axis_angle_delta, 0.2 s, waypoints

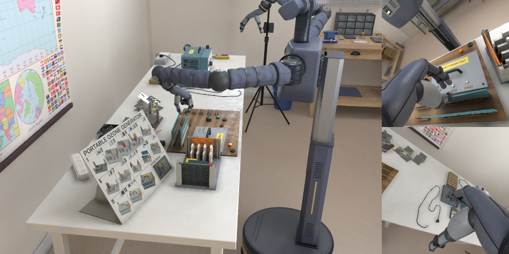R 362 -411 441, 0 0 -100, 100 0 0, 96, tips 15 -12 123, 21 106 124, 4 106 125, -13 107 122, -28 104 102. L 540 310 179, -1 -1 -100, 90 44 -1, 13, tips 15 -33 124, 24 -61 126, 7 -61 125, -10 -40 66, -22 -39 59. Base. Camera -45 1950 909, 29 -86 -42, -95 -32 0

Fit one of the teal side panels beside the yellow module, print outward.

right position: 0.0 0.0 0.0
left position: 0.9 -4.0 -2.1; rotation: 0.01 -0.05 -1.00 14.4; gripper: 1.3; thumb: 0.0 0.0 0.0; index: 0.0 0.0 0.0; middle: 0.0 0.0 0.0; ring: 0.0 0.0 -0.1; little: 0.0 0.0 0.0
base: 0.0 0.0 0.0
